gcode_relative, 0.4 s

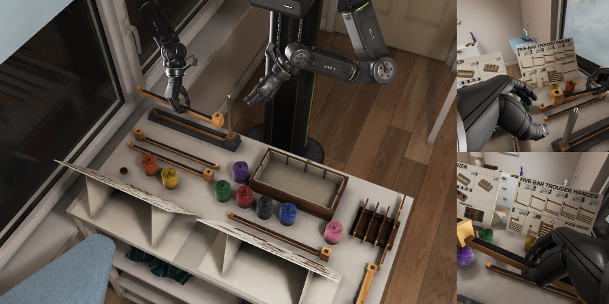R 473 -171 205, 5 50 -86, 100 -7 1, 11, tips 13 26 104, 19 50 105, 5 50 105, -8 34 48, -18 34 44. L 404 53 308, 1 -57 -82, -100 -1 -1, 42, tips 13 -12 104, 20 -67 105, 5 -67 105, -8 -34 56, -18 -33 50. Base. Camera 1419 540 1463, -53 -31 -79, -46 89 -4

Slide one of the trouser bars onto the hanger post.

T1 G91 G1 X-35.8 Y0.9 Z74.2 A-0.5 B0.1 C1.7 S0.0
T1 M100 (ring) 0.1 1.0 -1.0
T1 M100 (little) -0.3 0.9 -1.3
T2 G91 G1 X0.0 Y-0.3 Z0.0 A0.0 B0.0 C0.0 S42.4
